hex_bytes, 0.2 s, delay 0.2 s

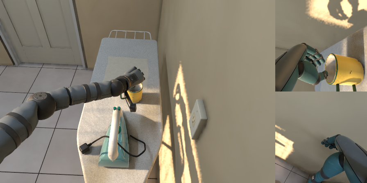R -23 231 -56, 0 100 0, 100 0 -3, 96, tips 15 -12 123, 21 106 124, 4 106 125, -13 107 122, -28 104 102. L 7 670 684, -12 77 63, -82 28 -50, 22, tips 15 -28 124, 21 -65 126, 4 -65 125, -13 -65 121, -28 -68 109. Camera 1653, 3 73 68, 100 -4 0

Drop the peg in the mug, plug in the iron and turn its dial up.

80080080080080080000080080080080080080080080080080080080080080080078A8416347E49008F186680085D8008007A28008007AC8008007A58008007AE800
